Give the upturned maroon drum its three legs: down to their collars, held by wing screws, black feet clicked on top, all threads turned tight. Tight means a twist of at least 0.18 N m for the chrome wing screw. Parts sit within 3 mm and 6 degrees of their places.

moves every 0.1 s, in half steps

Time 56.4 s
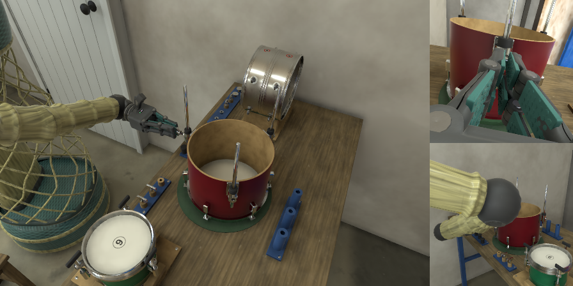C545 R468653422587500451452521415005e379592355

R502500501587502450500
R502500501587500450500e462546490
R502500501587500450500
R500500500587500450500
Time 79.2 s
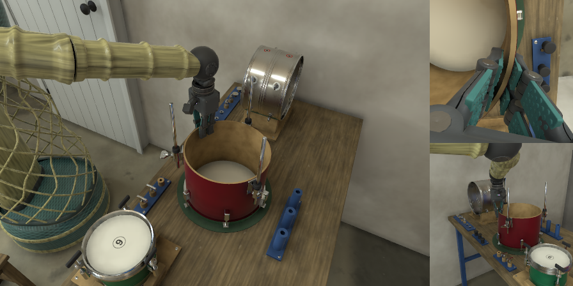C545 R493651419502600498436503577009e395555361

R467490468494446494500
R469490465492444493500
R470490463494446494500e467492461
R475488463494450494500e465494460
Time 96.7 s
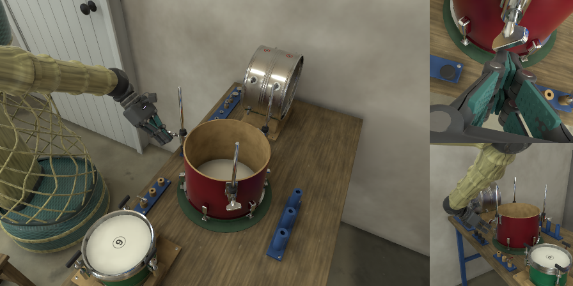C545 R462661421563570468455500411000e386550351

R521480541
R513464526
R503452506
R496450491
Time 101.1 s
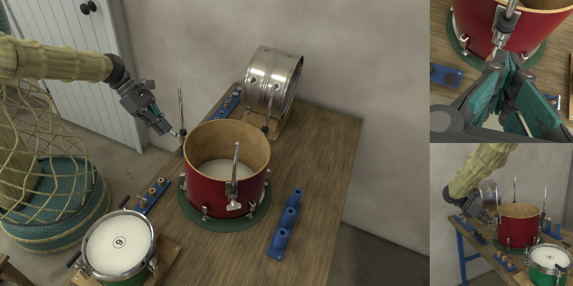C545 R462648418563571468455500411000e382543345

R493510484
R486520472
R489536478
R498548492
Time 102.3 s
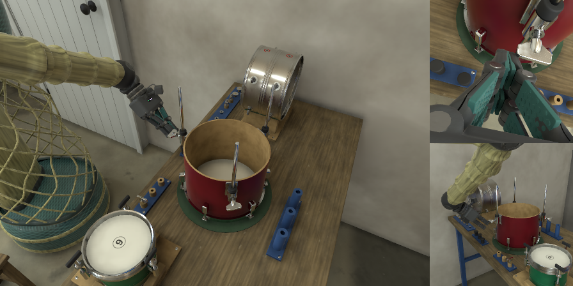C545 R466657426563571468455500411000e389548354

R497452489
R490460476
R483478465
R478494458
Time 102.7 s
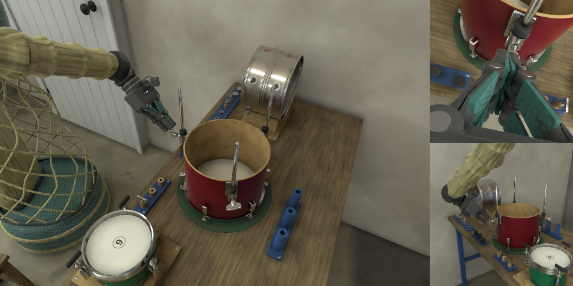C545 R464648422563571468455500411000e384543348

R479510456
R482524462
R491540479e489524487
R499550493
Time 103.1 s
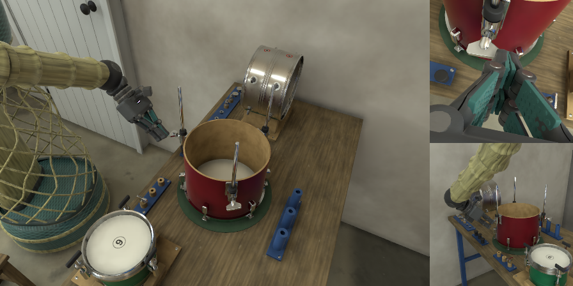C545 R460653414563571468455500411000e379545343

R509548512
R513536526
R517518539
R520504546
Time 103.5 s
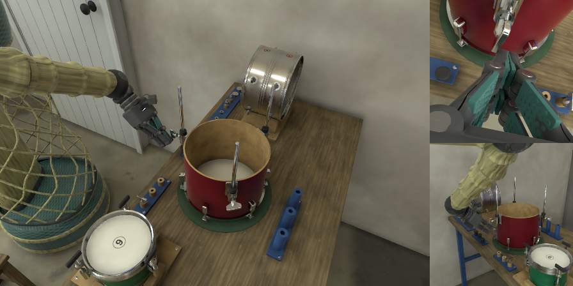C545 R463661418563571468455500411000e385550349

R523488545e527500529
R519480536e520496522
R509482521e511494513
R500492509e504496505
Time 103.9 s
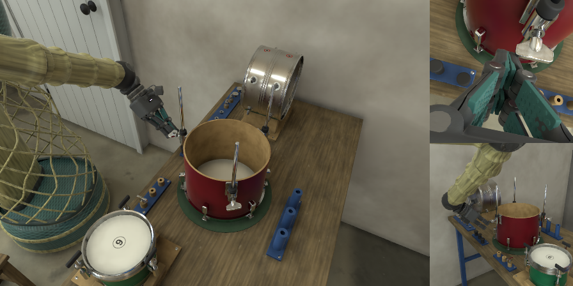C545 R466658426563571468455500411000e390549354

R486498508497498501500e503502504
R476498510488494500520e507500508
R476496505463486500500
R483494497437476502500
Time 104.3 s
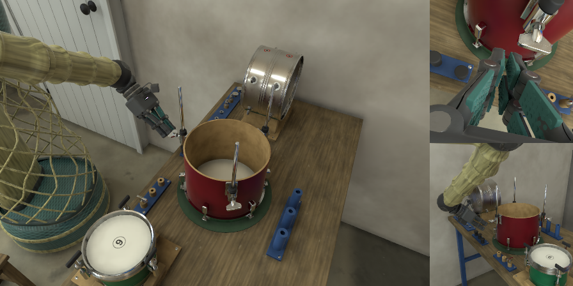C545 R462658427565566463460488409017e393548358

R490490494421470502500e564476591
R491490491414468502520e563478597
R493488487411468503500e561482605
R497488485411468503500e556484609
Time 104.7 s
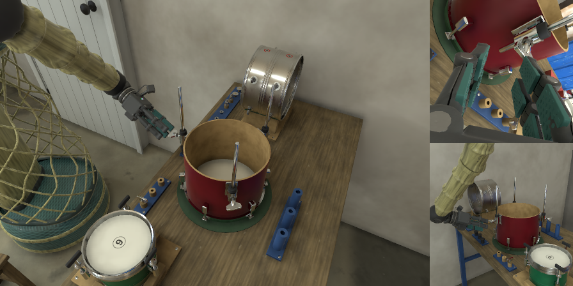C545 R460656425575539447481435426040e405543378

R501488487411468503500e551486611
R500490488414470502500e543498611
R501488489424474501500e534494595
R503490490440480501500
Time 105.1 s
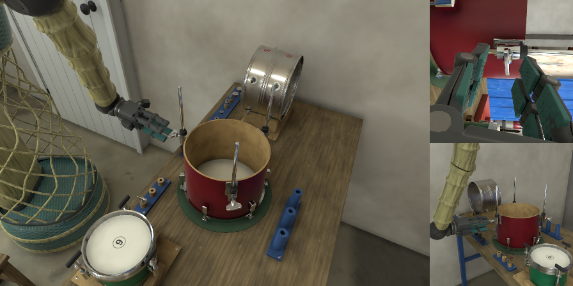C545 R460654422587507451494403476040e414541400

R501494494468488500500
hold
hold
R500500500498502499500
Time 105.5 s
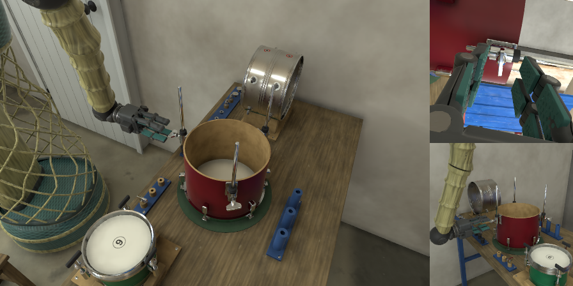C545 R460653421590500456495401489040e416541405

hold
R499500502500500500500
R500500500499500502490
R509500496489500508500
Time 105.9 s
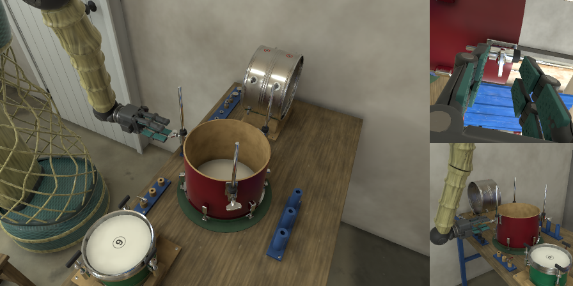C545 R460653421589500455495401490034e416541406

R517498494478500511490
R524498495481500510500
R523500492489500508477
R516498493
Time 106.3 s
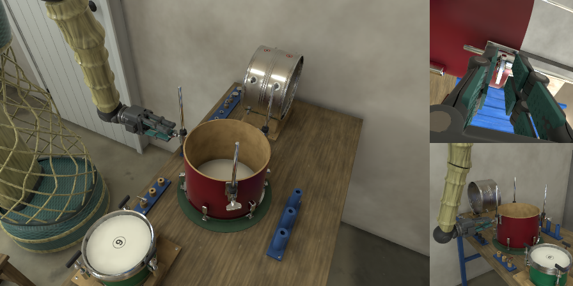C545 R465653420589500455502400503012e417538410

R506500497
hold
R504498497504500497500
R504498497524500486500
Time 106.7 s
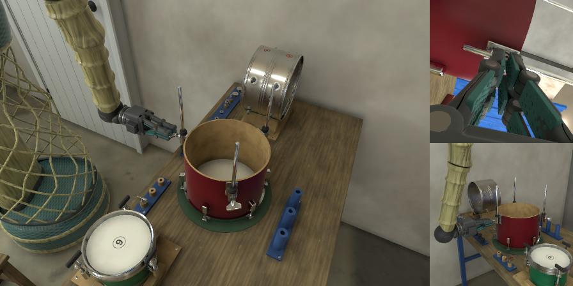C545 R465653420590501455502400502005e417538410

R503498499549502474500e485520437
R503500499572502462500
R503500499587502455500e469542400
R503500499594502454500
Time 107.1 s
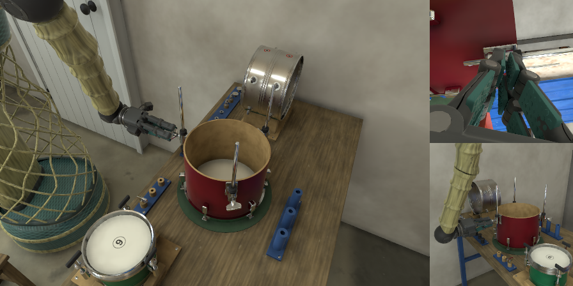C545 R465653420590500455478413455005e412545394

R503500499597502453500e455554400
R503500499597502453500
R503502499595502452500
R503502499597502453500e451560427
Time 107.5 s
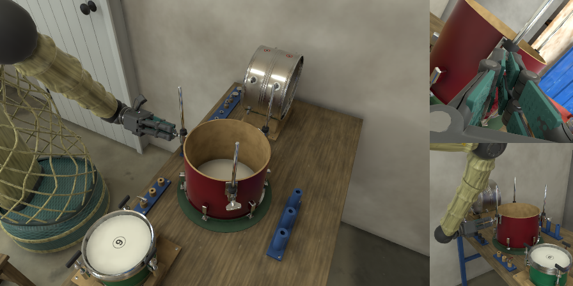C545 R465653419589500455457475414005e403556375

R503502499598500451500
R503502499597500453500
R504502500594500454500e450560447
R503502502588500457500
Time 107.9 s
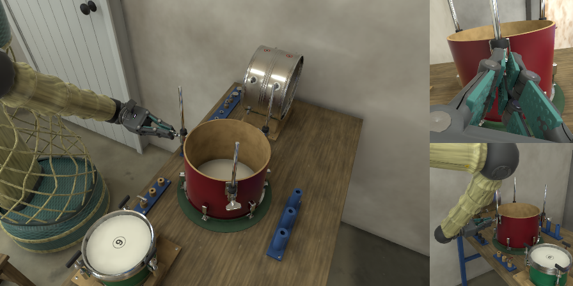C545 R465653419589500455461550423005e393569362

R503502502579500461500
R503502502575500464500
R503500502571500466500
R503500502562500471500e467538477
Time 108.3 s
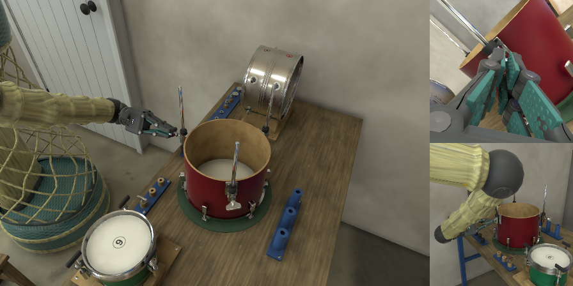C545 R465653419589500455480590461005e386577356

R503500502550500475500
R503500502531500485500
hold
R503500502
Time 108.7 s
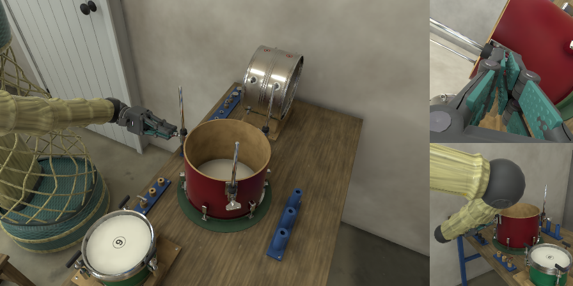C545 R465653419589500455490598481005e383581354

hold
R503500502504500497520
hold
R501500503
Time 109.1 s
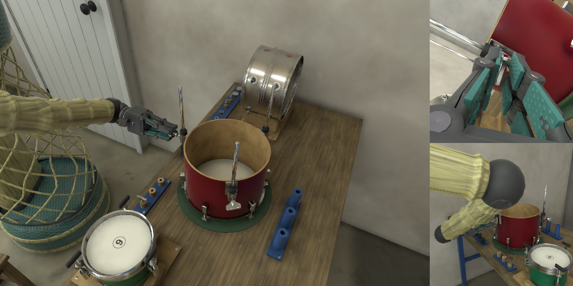C545 R466653419589500455491598482024e383582354

R496498503
R493498505
R485498510504498500500
R476498519508496502510
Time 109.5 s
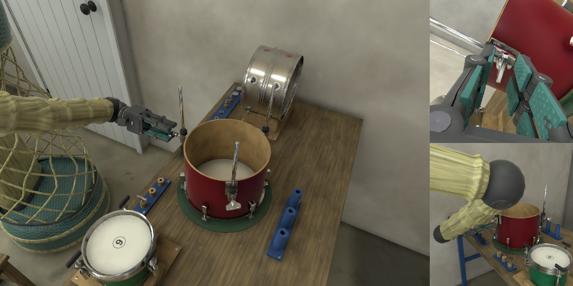C545 R464653420590501456491598484026e382582354

R468494528521488512500
R466490541535480519500
R474480547549472527500
R488470551556468536500
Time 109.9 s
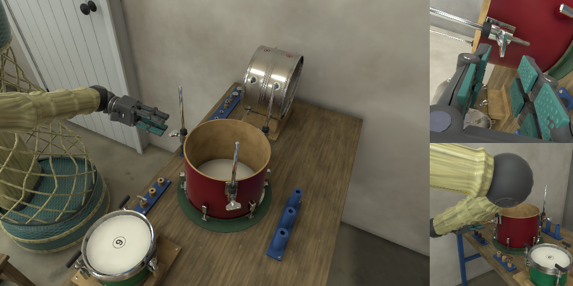C545 R458651428593522471478597505036e377576346

R511456545556470540500
R533446539551478540500e464432455
R554440530546486537500
R570440523541494537500
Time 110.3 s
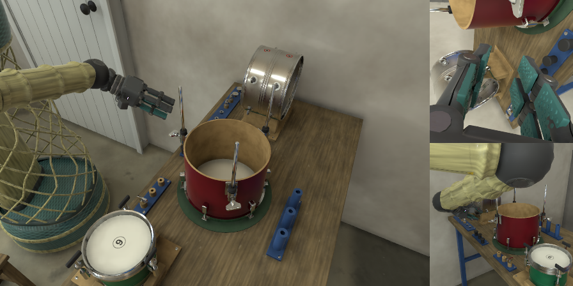C545 R464641437585553500450579534036e370562336

R581440511533502535500
R586444506529508534500
R587452500524514534500
R587456496520518534500e548454538
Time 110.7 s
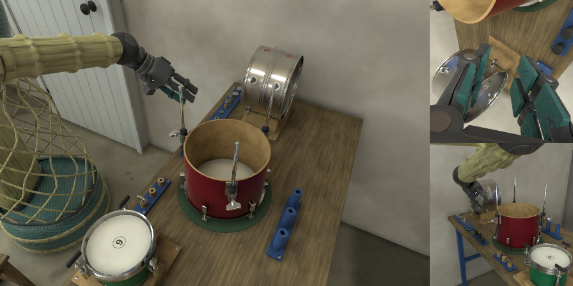C545 R482629438568572510435554553036e376548340

R585466490515524536500
R581476486513530539500
R576488483509538542500e566480571
R567504478504544546500e568500579
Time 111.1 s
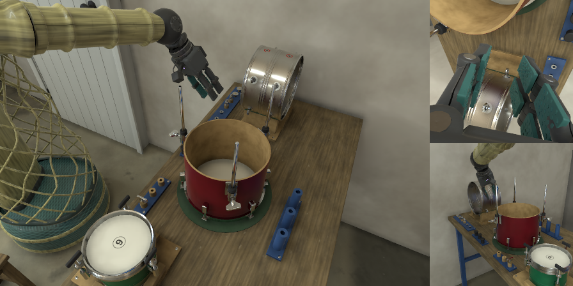C545 R500624435547588506437529572036e388541353

R549524474501552548500
R532540472501558548500
R516548475503564543500
R509550480507566536500
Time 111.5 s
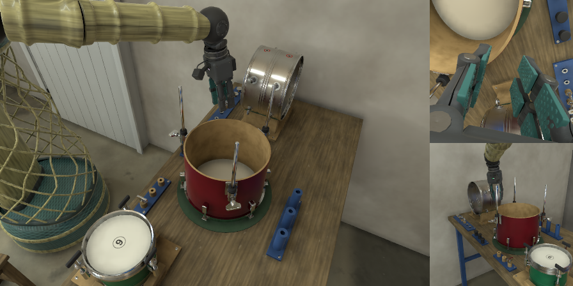C545 R508631429512599496466508594036e402545371

R505536487508554523500
R503518495508536511500
R501506498504518505500
hold
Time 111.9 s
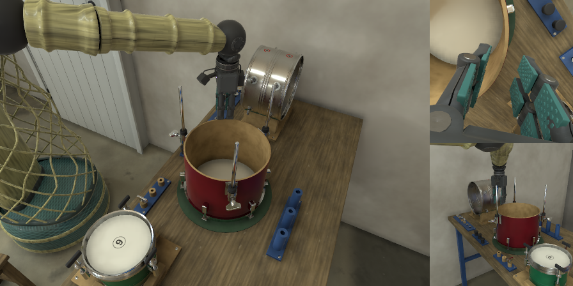C545 R510636427499600500494500600036e405550377

hold
hold
R499508502500500500497
R499522502
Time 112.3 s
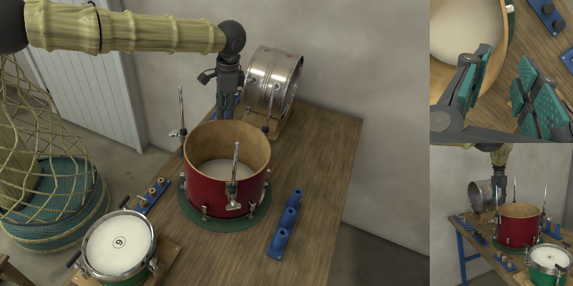C545 R510637427499600500494500600033e405550377

R499538502499500497500
R499548502499500497497
R500550500
R498546499500500500470
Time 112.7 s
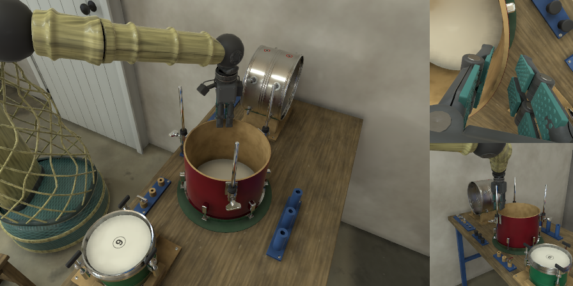C545 R510647428500600500494500600030e405555379

R497532501
R499514502
R501506503
R499506502500498500500
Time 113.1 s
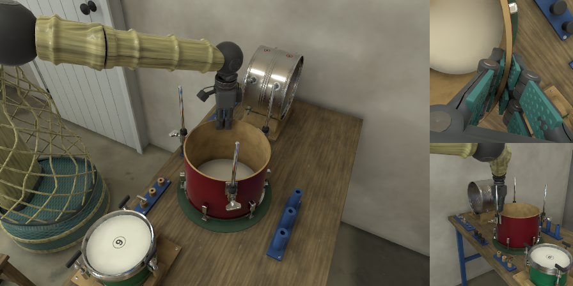C545 R509650427500600500495500600006e406557379

R496506503498494499500
R493504501498490499500
R482502499496482500500
R474500497494470499500
